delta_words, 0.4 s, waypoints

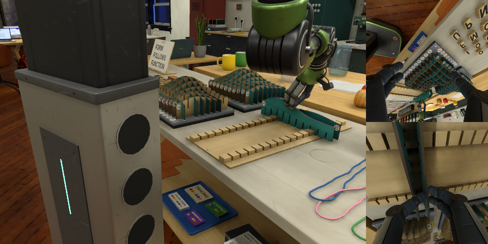R 369 299 926, -32 93 20, -82 -16 -55, 2, tips 0 -9 146, 12 10 147, -12 9 147. L -250 171 1136, 43 90 3, 35 -20 91, 94, tips 0 56 146, 12 -55 147, -12 -55 146. Base. Camera 381, 0 36 93, 100 1 0

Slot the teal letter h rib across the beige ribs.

R up 21 near 1 close 2t500522487i500484492m500482491 L right 0 open 1t500500500i500500500m500500500 B500500500
